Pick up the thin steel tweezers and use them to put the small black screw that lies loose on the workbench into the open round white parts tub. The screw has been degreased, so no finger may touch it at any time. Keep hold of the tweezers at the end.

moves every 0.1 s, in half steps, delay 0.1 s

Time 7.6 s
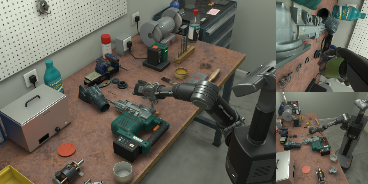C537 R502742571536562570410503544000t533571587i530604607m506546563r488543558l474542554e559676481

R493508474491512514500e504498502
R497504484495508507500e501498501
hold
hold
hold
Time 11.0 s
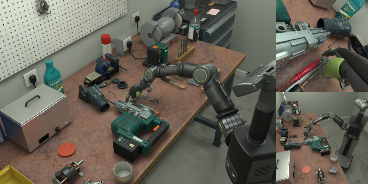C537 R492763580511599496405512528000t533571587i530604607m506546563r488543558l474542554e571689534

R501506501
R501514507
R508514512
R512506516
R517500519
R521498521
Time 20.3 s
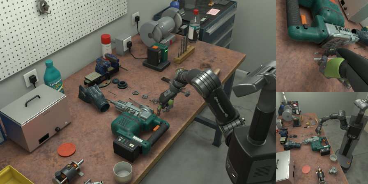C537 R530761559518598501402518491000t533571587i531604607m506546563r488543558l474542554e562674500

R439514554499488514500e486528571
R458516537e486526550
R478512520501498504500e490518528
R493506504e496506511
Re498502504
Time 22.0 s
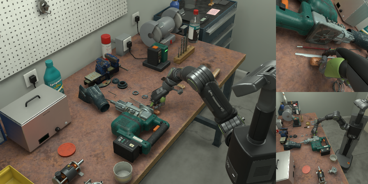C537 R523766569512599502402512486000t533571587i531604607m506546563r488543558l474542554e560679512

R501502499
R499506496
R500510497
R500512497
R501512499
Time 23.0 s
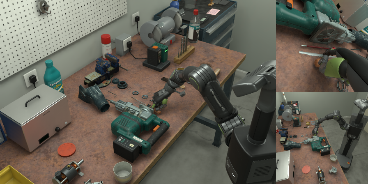C537 R525768567510600502401510486000t533573585i529608606m506546563r488543558l474542554e562678512

R545506460t500497504i501494502e507484472
R543506462i502493503e507486472
R542506463t500499500i502493503e502490469
R543506462t500500499i502493503e491496465
R543506462t500501499e494496466
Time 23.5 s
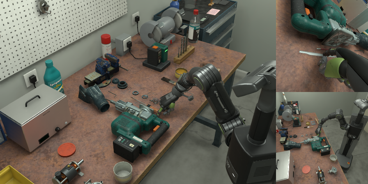C537 R535768558509600502401509486000t533570588i530608606m506546563r488543558l474542554e565674504

R542506460e500494470
R543506462i502492503e498496470
R543506462e488500465
R543506462i501491503e489502467
R541506461
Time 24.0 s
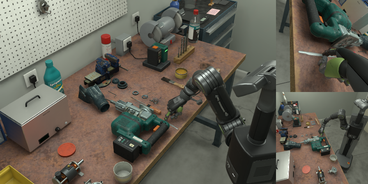C537 R544768549509600502401509486000t533571587i531606606m506546563r488543558l474542554e564672496

R542506460i500491503
R544508459i500491503
R542508463e495502473
R533508471e482510476
R521508481e476514481
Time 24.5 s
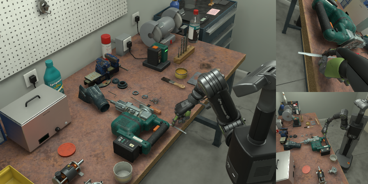C537 R553768542509600502401509487000t533571587i530604607m506546563r488543558l474542554e566671490

R511508488i501491502
R507506493
R504494496i500493502
R503478497
R503456497i500496501
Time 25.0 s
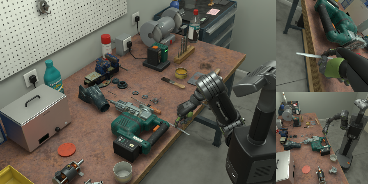C537 R554766540510599501402510486000t533571587i531598609m506546563r488543558l474542554e565672488

R503442497i500499501
R502454496i500506499
R500478497i499507498
hold
hold
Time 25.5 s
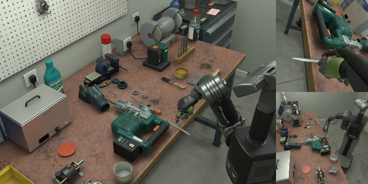C537 R554759540511599502402511486000t533571587i530603608m506546563r488543558l474542554e567672482

hold
R500498497
hold
R499498499
hold
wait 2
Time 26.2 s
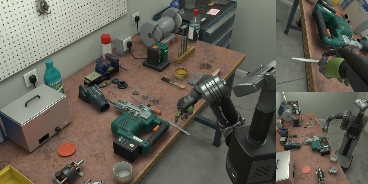C537 R554758540511599502402512486000t533571587i530604607m506546563r488543558l474542554e566672482

hold
Rt500494506m500499503
Rt497477519i498499502m500498520r500501501l500501500
Rt491450527i497497502m500521545r500501503l500501502
Rt488438521i496496502m501544547r500502505l500501503
Rt486447509m501557532r500502505l500501504
Rt489466500l500501503
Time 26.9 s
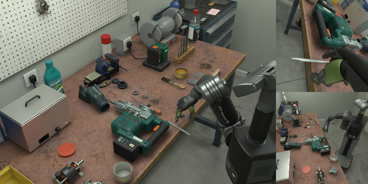C537 R554758540511599502402512486047t525522615i527601609m506570610r488545561l474543556e566672482

Rm501522500
hold
R500500497499502499500t499502500i500498501m500498500
R501498499490510495500t500509500i500493502m500490500e484508506
R503496500481522490500t500512500i500490503m500487500
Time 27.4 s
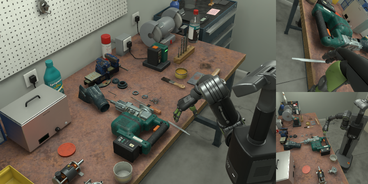C537 R554758540512599500402512487080t516502614i526598610m507598614r488546563l474544558e566672482

R506496500475530487500t500511500m500488500
R506496500475532487500t500510499m500488500
R508496501475532487500t500510500i500493501m500488500
R508494501474532488500t500510500i500492501m500488500
R508496501472532487500t500510500i500493501m500489500
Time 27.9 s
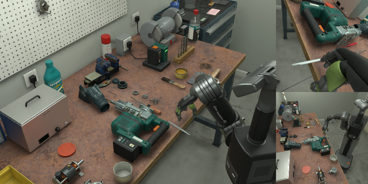C537 R556758540519596478402521507052t516516613i526588613m507581614r488546563l474544558e562674485

R507496502472530487500t500509500i500494501m500495500
R508498501474530486500t500509500i500494501m500496500e478514527
R510498499475532487500t500503500i500492500m500498500
R510500499475532487500t500503500i500490500
R511500498474532488500t500504499i500499500m500497500
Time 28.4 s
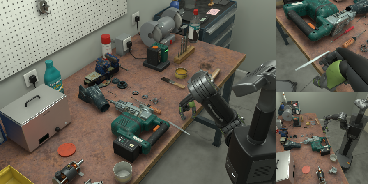C537 R558757540519585451411536527030t516527613i526575614m507572614r488546563l474544558e557677492

R513500499474530488500t501517495i499496500m500492498r500500498l500500498
R513500499474532486500t500501500i500499500m500499500r500500501l500501500
R513502499474532486500m500502500r500500501e487516530
R514502498474532486500t500497501m500502500r500500501l500500501e488516532
R514504498474530488500t500496501i500498500m500502501e489514533
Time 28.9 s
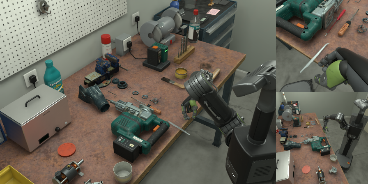C537 R561757540512570430424552539024t516531613i526573614m507570614r488546564l474544558e555680499

R516504497474530488500
R516506497475530487500
R516506497475532487500
R514506495474532486500
R514508495472532487500
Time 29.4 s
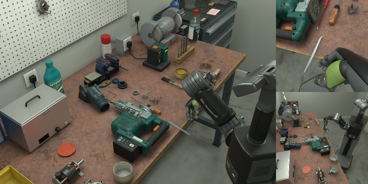C537 R564758539500554416439566543025t516530613i525571614m507571615r488546564l474544558e554682505

R512510495474530488500
R512510495475532487500
R509510495475530487500e494520527
R509510492474532486500
R506512492474530488500
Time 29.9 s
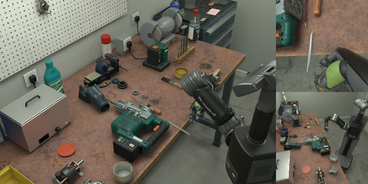C537 R566760538480534408460583540025t516529613i525571614m507571615r488546564l474544558e553686513

R505514490474532488500
R502516490475530487500
R499516490474532486500
R495516488474532486500
R492516488474532486500
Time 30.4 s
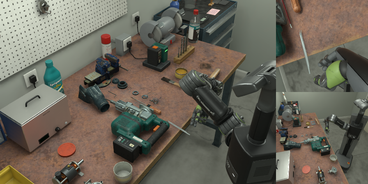C537 R566763536459518411478593529025t516529613i525571614m507571615r488546564l474544558e553689519

R490518485475530487500e510500515
R487520485475530487500e516496515
R484520485474530488500
R482520486474532488500
R482518486477528489500
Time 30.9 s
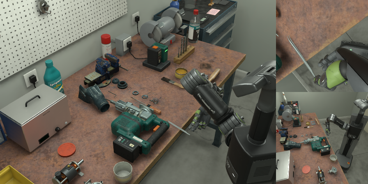C537 R563767534441506420492599513025t516529613i525571614m507571615r488546564l474544558e555690521

R482516486481524490500
R488512489486518491500
R491508492492512494500
R496504496495506497500
hold
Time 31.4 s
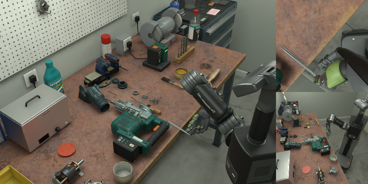C537 R559771532428500430500600500025t516529613i525571614m507571615r488546564l474544558e555691522

hold
R488498487t500503500i500497500m500496500
R476498476t500502500i500499500m500498499
R471498470501502499500t500504499i500498500m500497499r500500498l500500499
R478498475t500503500i500497500m500498500r500501500l501500500
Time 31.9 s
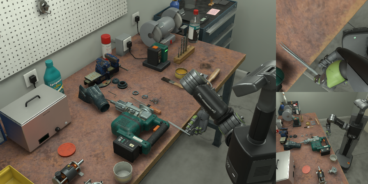C537 R556771529428500430500600500021t517531613i525569614m507568614r488546564l474544558e554690521

R487498485t500503499i500499500m500498500r500500499l500500499
Rr500500499l500500499
Rt500499500r500500501l500500501
Rt500501500i500499500m500499500r500500499l501500500
Rt500499501i500498500m500498500r500500501l500500501
Rt500503500i500495499m500495500
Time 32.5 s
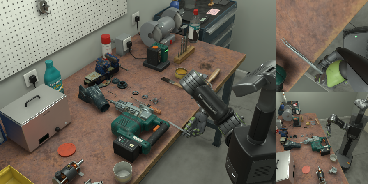C537 R554771527428501431501600500016t517534613i525568613m507566614r488546563l475544558e554688517

hold
Rt500504500i500496499m500495500
Rm500495500
Rt500503500m500495500
Rt500503500m500495500
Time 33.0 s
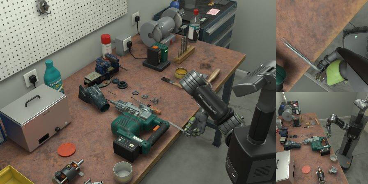C537 R554771527428501431501600500007t517537613i525562612m507560614r488546563l474544558e554688517

Rt500504500m500495500
hold
Rt500503500i500504501m500499499
Rt500503499i500503501m500498499l500500499
Rr500500498
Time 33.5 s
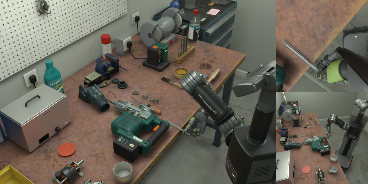C537 R554771527428501431501600500004t517540613i526565613m507556615r488546563l474544558e554688517

Ri500499500m500496499l500500498
Rr500500498
hold
hold
R499484499507500507500
R499466499512500513500
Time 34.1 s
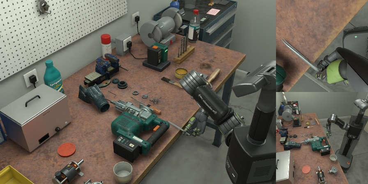C537 R554771527428501431500600500004t516540613i526565613m507555615r488546561l474544556e554688517

R500440497519500518500
R500422497519498518500t501504499i500499500m499497499r500500499l500500499
R497408500515500514500e527450436
R493412501e534450438
R494440502e528464459
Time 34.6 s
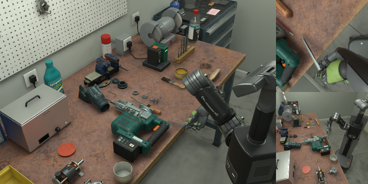C537 R553755527428501431488598513001t517541613i526564613m507554615r488546560l474544555e558678504

R497472500
hold
hold
hold
hold
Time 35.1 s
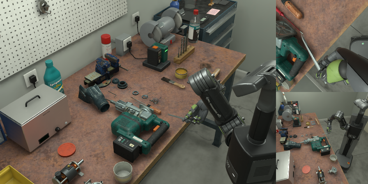C537 R553749527428500431488598513001t517541613i526564613m507554615r488546560l474544555e560676502

R490484528489510496500t499503499e509498510
R478468557478522493500e524490519
R470456577472530490500i500498500e524490524
R470454577469530490500e514496522
R469456573471530491500r500500499e503504521
